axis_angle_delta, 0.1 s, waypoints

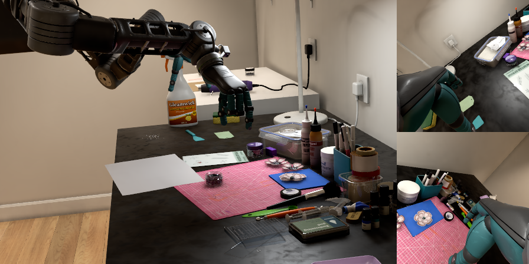R 520 -498 159, 1 -3 -100, 50 -87 3, 51, tips 15 2 124, 15 92 125, 7 44 74, -10 41 66. L 457 -48 184, 0 0 -100, -100 0 0, 96, tips 15 12 123, 21 -106 124, 4 -106 125, -13 -107 122. Camera 303 -1830 462, 9 97 -23, 99 -11 -8

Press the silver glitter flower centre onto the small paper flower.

done
